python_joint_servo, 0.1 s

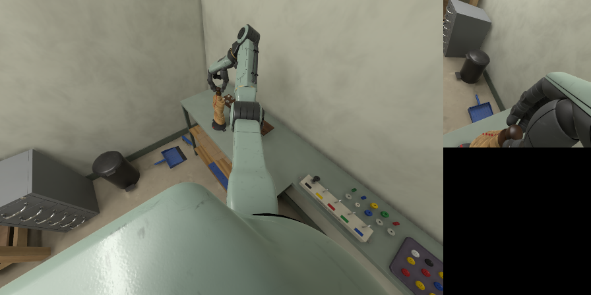R joints -50 73 42 37 -101 -64, 458 645 279, 0 0 -100, -58 82 0, 20, tips 20 34 149, 31 72 150, 8 74 150, -13 48 79. Torso joints 549. Base. Head 55 55. Camera 71 60 738, 33 47 -82, 82 -57 0
arm.servo_j([-0.873, 1.270, 0.737, 0.638, -1.770, -1.109])
arm.gripper.move(0.020)
arm.move_thumb(0.020, 0.034, 0.149)
arm.move_index(0.031, 0.072, 0.150)
arm.move_middle(0.008, 0.074, 0.150)
arm.move_ring(-0.013, 0.048, 0.079)
torso.move(0.549)
base.move(0.000, 0.000, 0.000)
head.move(0.961, 0.960)

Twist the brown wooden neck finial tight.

arm.servo_j([-0.876, 1.206, 0.878, 0.604, -1.765, -0.964])
arm.gripper.move(0.003)
arm.move_thumb(0.021, 0.054, 0.144)
arm.move_index(0.030, 0.067, 0.148)
arm.move_middle(0.008, 0.066, 0.147)
arm.move_ring(-0.013, 0.048, 0.075)
